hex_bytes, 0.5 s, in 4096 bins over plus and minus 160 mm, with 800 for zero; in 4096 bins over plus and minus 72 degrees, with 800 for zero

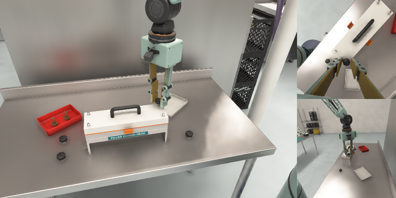R 46 491 709, 0 100 0, -72 0 70, 38. Base. Camera 1505, 1 57 82, 100 -1 0

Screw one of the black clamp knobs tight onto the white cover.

805801803804804333C8D800800800
